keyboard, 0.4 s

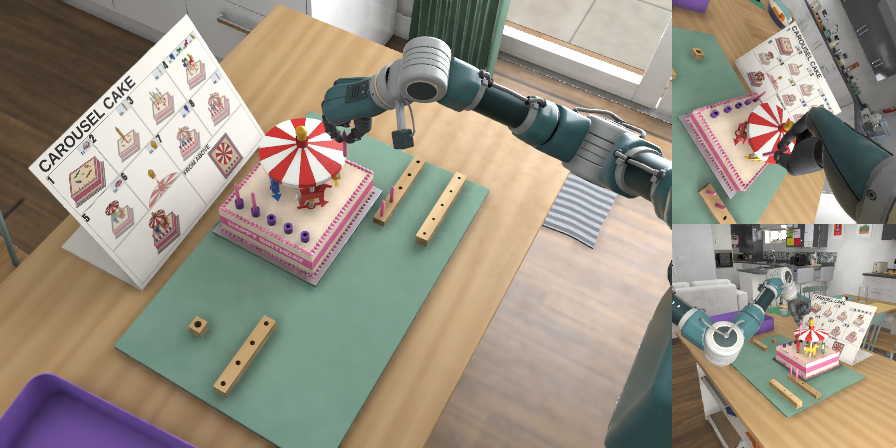R 12 901 795, -4 98 22, -99 -6 12, 0, tips 15 37 124, 16 54 125, 6 44 67, -10 41 60, -21 40 54. Base. Camera 1143, 0 82 57, 100 0 0

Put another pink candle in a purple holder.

> a83 r4 s42 q3
